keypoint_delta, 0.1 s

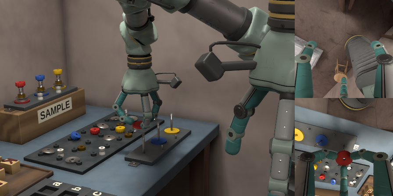R -25 380 1072, -1 100 0, -69 0 -72, 36, tips 0 -26 133, 22 13 133, -23 13 133. L 148 210 446, 0 100 0, -59 0 81, 142, tips 0 82 147, 71 -41 147, -71 -41 147. Base. Camera 468, -1 28 96, 100 2 0

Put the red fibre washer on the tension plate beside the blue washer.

R505511498491501488511501510t500507496i490494494m510495494 L500500500 B500500500
